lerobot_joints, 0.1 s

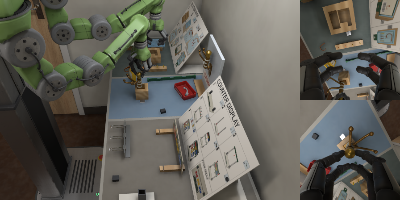R joints -46 12 50 49 122 145 25, 426 166 148, 0 0 -100, -80 60 0, 21, tips 19 -18 146, 18 19 147, -18 6 142, -18 -6 142. L joints 23 -1 72 44 63 -151 -152, 507 377 181, 0 0 -100, 98 -21 0, 32, tips 18 24 130, 18 -24 130, -18 -24 131, -18 24 130. Torso joints 728. Base. Camera 423 -817 887, 3 72 -69, 100 -5 0
{"right_j1.pos": -46.5, "right_j2.pos": 12.4, "right_j3.pos": 49.8, "right_j4.pos": 49.1, "right_j5.pos": 122.4, "right_j6.pos": 144.7, "right_j7.pos": 25.5, "right_grip.pos": 17, "right_thumb_x.pos": 18.6, "right_thumb_y.pos": -18.2, "right_thumb_z.pos": 146.3, "right_index_x.pos": 18.4, "right_index_y.pos": 18.7, "right_index_z.pos": 146.7, "right_middle_x.pos": -18.4, "right_middle_y.pos": 5.7, "right_middle_z.pos": 142.2, "right_ring_x.pos": -18.4, "right_ring_y.pos": -5.6, "right_ring_z.pos": 142.3, "left_j1.pos": 22.7, "left_j2.pos": -1.3, "left_j3.pos": 71.6, "left_j4.pos": 43.8, "left_j5.pos": 62.7, "left_j6.pos": -151.0, "left_j7.pos": -152.2, "left_grip.pos": 26, "left_thumb_x.pos": 18.4, "left_thumb_y.pos": 24.0, "left_thumb_z.pos": 130.4, "left_index_x.pos": 18.4, "left_index_y.pos": -24.4, "left_index_z.pos": 130.4, "left_middle_x.pos": -18.4, "left_middle_y.pos": -24.0, "left_middle_z.pos": 130.6, "left_ring_x.pos": -18.4, "left_ring_y.pos": 23.6, "left_ring_z.pos": 130.5, "t1.pos": 727.6, "forward.pos": 0.0, "left.pos": 0.0, "turn_left.pos": 0.0}

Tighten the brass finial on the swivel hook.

{"right_j1.pos": -45.5, "right_j2.pos": 14.0, "right_j3.pos": 44.7, "right_j4.pos": 54.5, "right_j5.pos": 119.0, "right_j6.pos": 149.0, "right_j7.pos": 51.0, "right_grip.pos": 5, "right_thumb_x.pos": 18.0, "right_thumb_y.pos": -1.1, "right_thumb_z.pos": 139.8, "right_index_x.pos": 18.4, "right_index_y.pos": -6.5, "right_index_z.pos": 136.1, "right_middle_x.pos": -18.4, "right_middle_y.pos": -4.9, "right_middle_z.pos": 137.2, "right_ring_x.pos": -18.4, "right_ring_y.pos": 5.1, "right_ring_z.pos": 137.2, "left_j1.pos": 22.7, "left_j2.pos": -1.4, "left_j3.pos": 71.7, "left_j4.pos": 43.8, "left_j5.pos": 62.7, "left_j6.pos": -151.0, "left_j7.pos": -152.1, "left_grip.pos": 26, "left_thumb_x.pos": 18.4, "left_thumb_y.pos": 24.5, "left_thumb_z.pos": 130.2, "left_index_x.pos": 18.4, "left_index_y.pos": -24.6, "left_index_z.pos": 130.8, "left_middle_x.pos": -18.4, "left_middle_y.pos": -24.1, "left_middle_z.pos": 130.5, "left_ring_x.pos": -18.4, "left_ring_y.pos": 23.4, "left_ring_z.pos": 130.6, "t1.pos": 727.6, "forward.pos": 0.1, "left.pos": 0.0, "turn_left.pos": 0.0}
